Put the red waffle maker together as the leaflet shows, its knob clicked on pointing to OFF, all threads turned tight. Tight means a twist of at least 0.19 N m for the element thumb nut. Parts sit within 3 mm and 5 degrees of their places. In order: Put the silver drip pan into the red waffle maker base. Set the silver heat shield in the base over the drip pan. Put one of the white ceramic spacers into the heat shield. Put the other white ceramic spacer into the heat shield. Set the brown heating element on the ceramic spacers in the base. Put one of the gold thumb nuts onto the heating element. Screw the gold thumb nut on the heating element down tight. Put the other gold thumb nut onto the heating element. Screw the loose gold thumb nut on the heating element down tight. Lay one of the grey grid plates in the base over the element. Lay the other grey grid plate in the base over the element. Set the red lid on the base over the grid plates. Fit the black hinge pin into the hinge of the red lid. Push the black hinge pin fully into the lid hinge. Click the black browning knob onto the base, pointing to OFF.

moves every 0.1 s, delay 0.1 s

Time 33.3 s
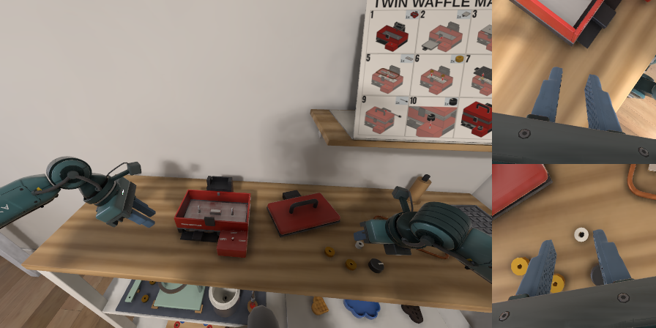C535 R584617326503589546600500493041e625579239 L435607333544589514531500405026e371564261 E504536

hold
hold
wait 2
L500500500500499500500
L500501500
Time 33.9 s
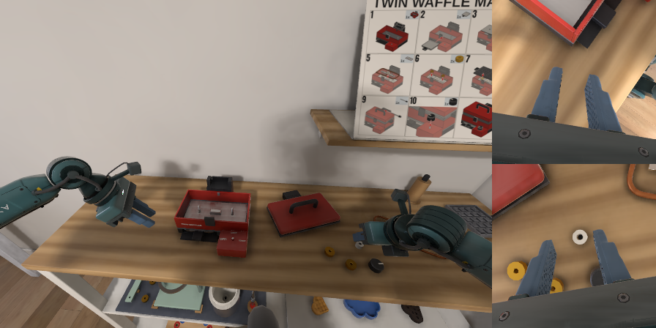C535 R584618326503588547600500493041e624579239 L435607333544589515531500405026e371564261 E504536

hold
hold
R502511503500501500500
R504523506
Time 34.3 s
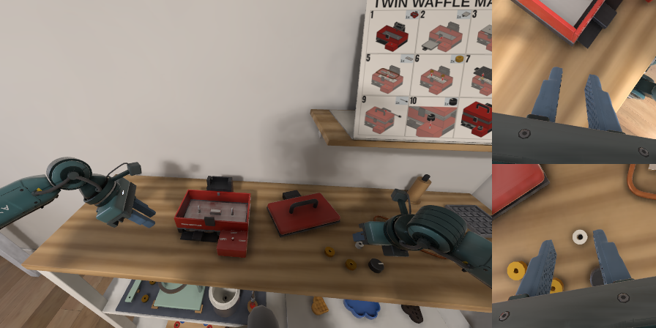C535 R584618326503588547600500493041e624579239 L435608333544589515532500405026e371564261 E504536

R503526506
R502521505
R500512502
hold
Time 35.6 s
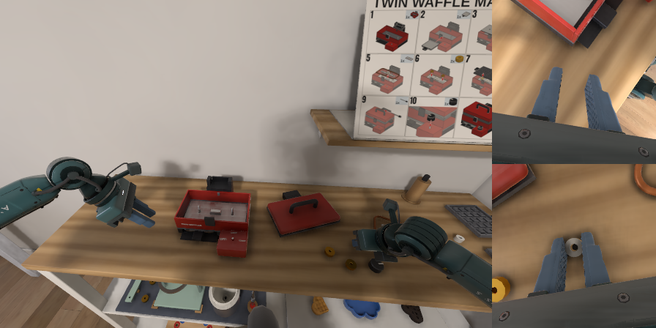C535 R586629328504588547600500492017e622583238 L435608333544589515532500405026e371564261 E504536

R497485499
R491472497
R476466492500499499500
R460466487499498499500
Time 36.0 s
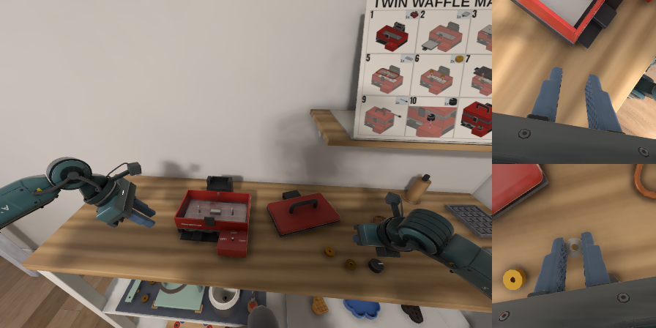C535 R582620327504588547600500492017e623582240 L435608333544589515532500405026e371564261 E504536

R452468485499497500500
R450469486499496500500
R447471488498493500500e477507545
R445474491498489500500e481490552
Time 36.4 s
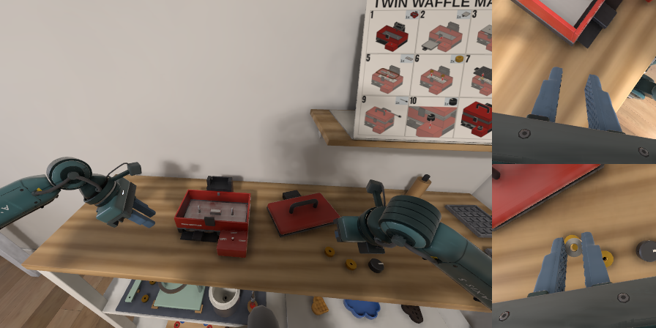C535 R561606321502589546600499498017e616587252 L435608333544589515532500405026e371564261 E504536

R443478494497485500500e483477555
R442481497497481500500e480470554
R441484501497477500500e474475547
R440488505498473500500e467487539
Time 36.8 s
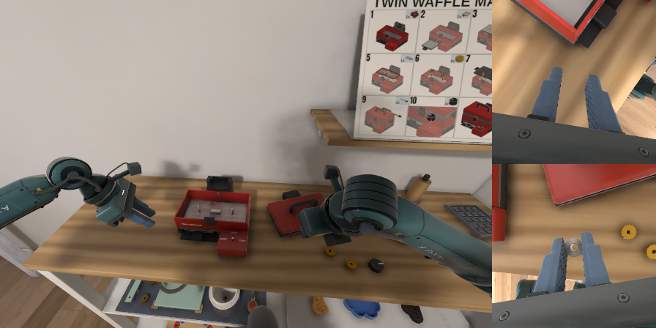C535 R536596320492590542598498522017e607579276 L435608333544589515532500405026e371564261 E504536

R439492509499471501500
R440495513500472502500
R441499518501475503500
R441503522502478503500
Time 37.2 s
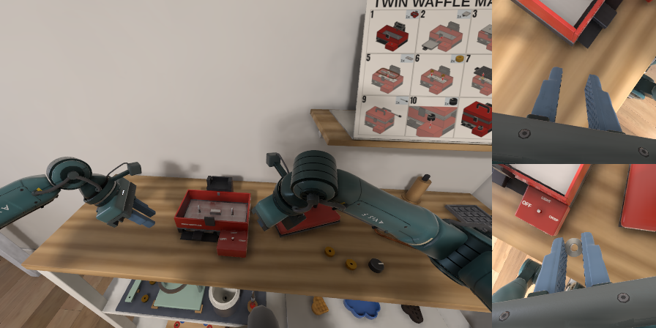C535 R509593324475591533580500560017e591575291 L435608333544589515532500405026e371564261 E504536

R443507526503482503500
R446510529503487503500
R449514532502491502500
R451516535502494502500
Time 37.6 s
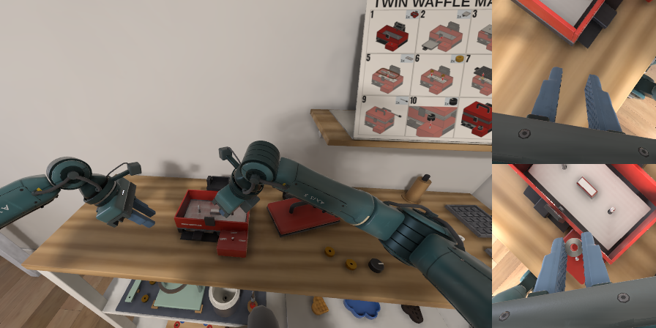C535 R485597336465589528563500578017e573574299 L435608333544589515532500405026e371564261 E504536

R453519536502496502500
R458521534
R469523526501499501500
R482522517
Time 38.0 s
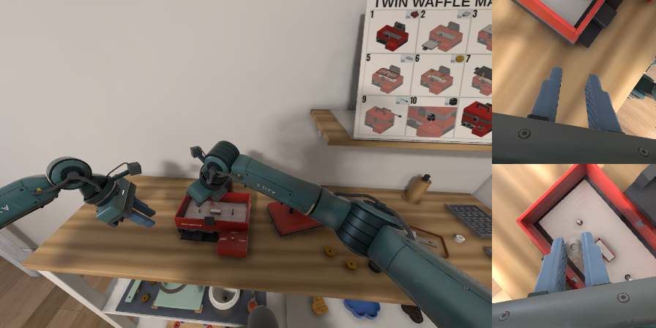C535 R466605350463589527558500581017e554572302 L435608333544589515532500405026e371564261 E504536

R493515509
hold
hold
hold
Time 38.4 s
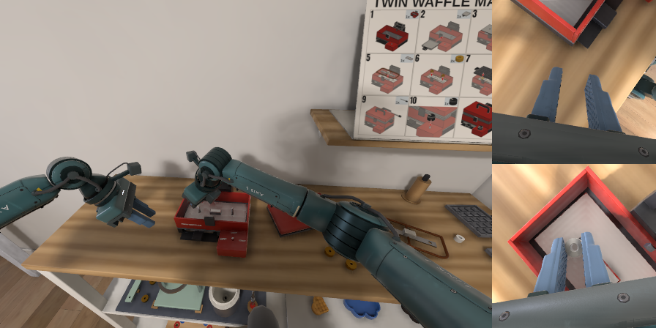C535 R462610353462588528558500581017e547572301 L435608333544589515532500405026e371564261 E504536

R500502501
R500503502
R499504503
R499505503500501500500
R500505502
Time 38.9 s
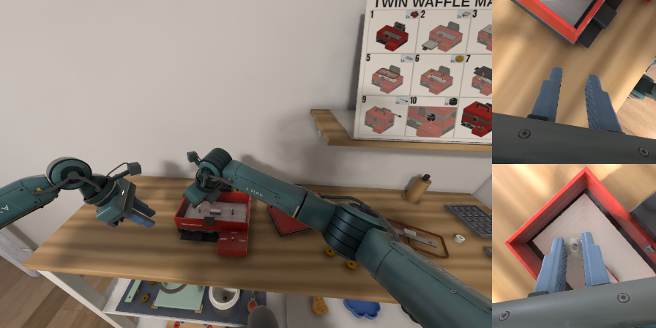C535 R462611354462588527558500581017e547572301 L435608333544589515532500405026e371564261 E504536

R500505502
R500506501
R500506500
R500506500
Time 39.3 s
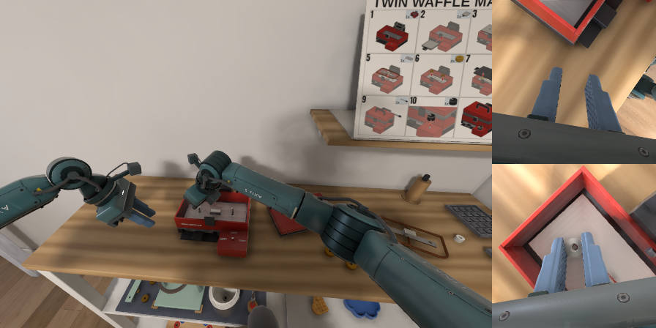C535 R462613355462588528559500581017e546573300 L435608333544589515532500405026e371564261 E504536

R501505500
R500505500
R500505500
R500506500
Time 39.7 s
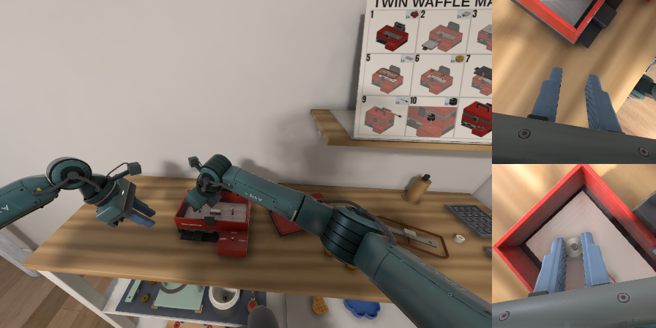C535 R462616355462588528559500581017e546574300 L435608333544589515532500405026e371564261 E504536

R500506500
R500506500
R500505500
R500505500
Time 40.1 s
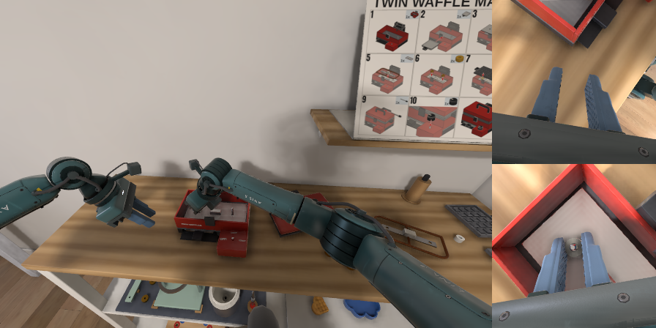C535 R462618355462588528559500581017e546575299 L435608333544589515532500405026e371564261 E504536

R500506500
R500506500
R500505500
R500505500
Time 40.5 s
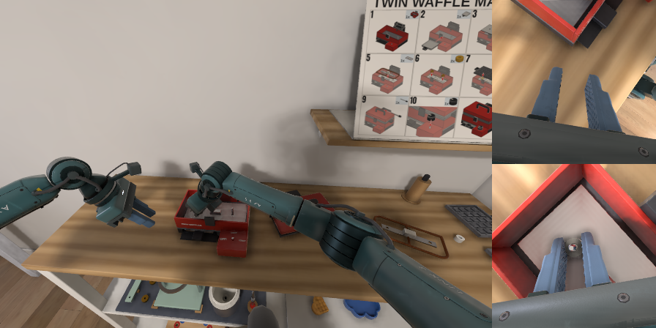C535 R462621355462588528559500581017e546576299 L435608333544589515532500405026e371564261 E504536

R500500500
hold
hold
hold
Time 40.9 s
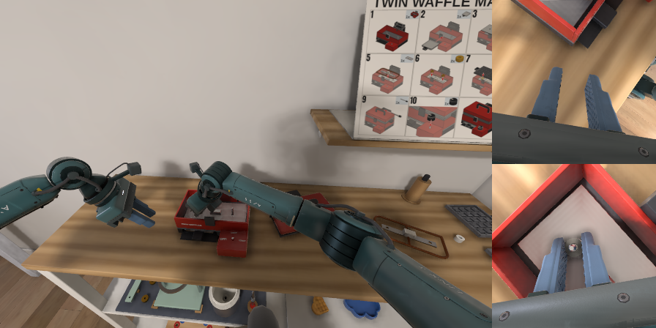C535 R462621355462588528559500581017e546576299 L435608333544589515532500405026e371564261 E504536

hold
hold
R500500500500500500524
hold
hold
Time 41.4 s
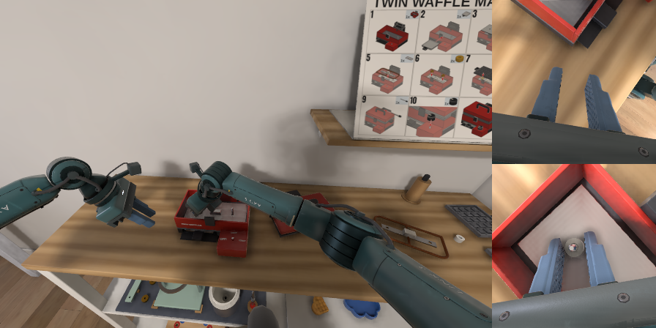C535 R462621355462588528559500581028e546576299 L435608333544589515532500405026e371564261 E504536

hold
hold
hold
R501497499
R503485498
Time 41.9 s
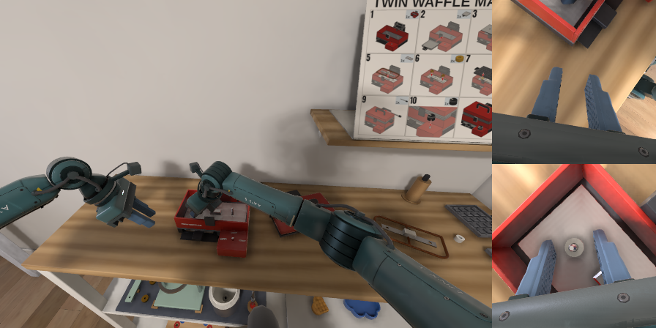C535 R462621355462588528559500581041e546576299 L435608333544589515532500405026e371564261 E504536

R509473495499500500500
R523469487499501500500
R537470481499502500500
R545474477499503499500
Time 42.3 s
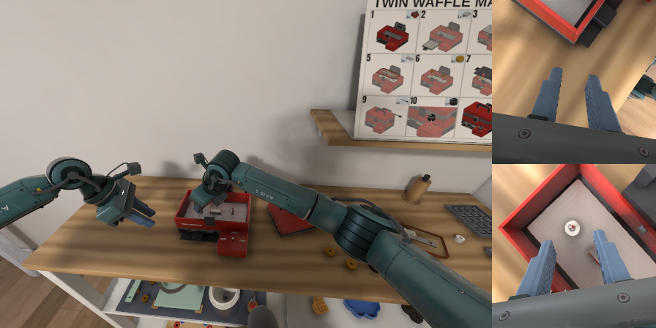C535 R469609351462588528560500580041e553574301 L436608333544588515532500405026e371564261 E504536

R548477476499504499500
R550479477499505499500
R552481478499507499500
R554484480500509499500
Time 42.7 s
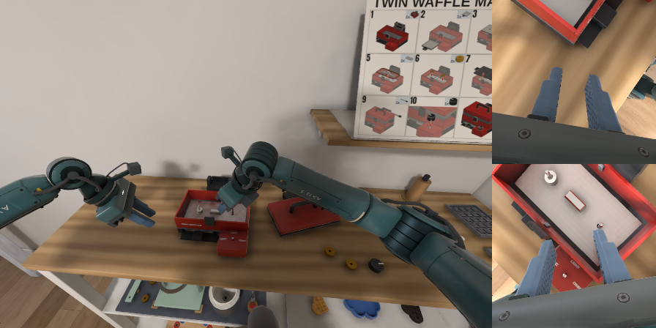C535 R490599340465589530565500576041e574573299 L435608333544588515532500405026e371564261 E504536

R555487482501511498500e543501482
R557490484502514498500
R559493486503516499500
R560495489504518499500
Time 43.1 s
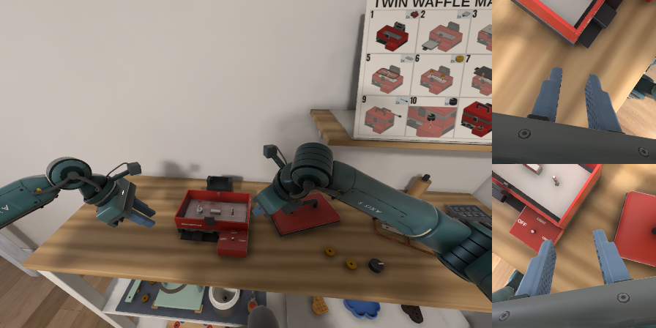C535 R515593333473588539578496562041e593573291 L435608333544588515532500405026e371564261 E504536

R560497491505519500500
R561499492505520501500
R561500493504520501500
R561500494504520502500
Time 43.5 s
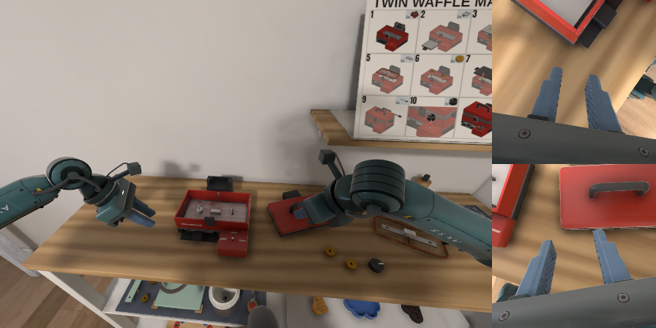C535 R542591328486584552593493537041e612571276 L435608333544588515532500405026e371564261 E504536

R560500494503520502500
R560500494501520503500
R560501495499519503500
R561501496497519503500
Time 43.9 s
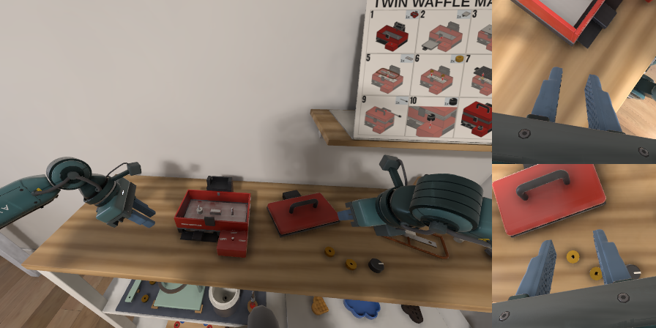C535 R568591325499582557600496507041e627564254 L435608333544588515532500405026e371564261 E504536

R561501496496520503500
R561502496495520503500
R561503497495519502500
R561505499495518501500
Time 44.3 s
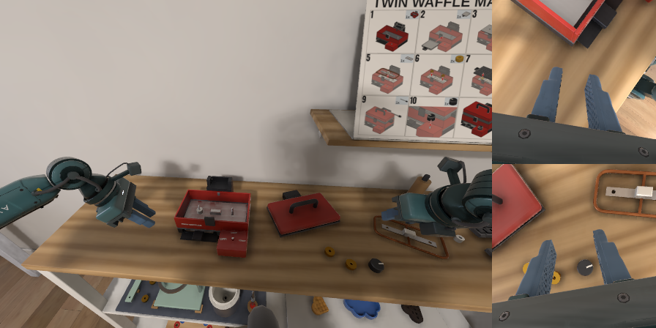C535 R595592323511586550597500478041e633551237 L435608333544589515532500405026e371564261 E504536

R560507501496516501500
R559510504497514501500
R558513505498513500500
R557516507498511500500
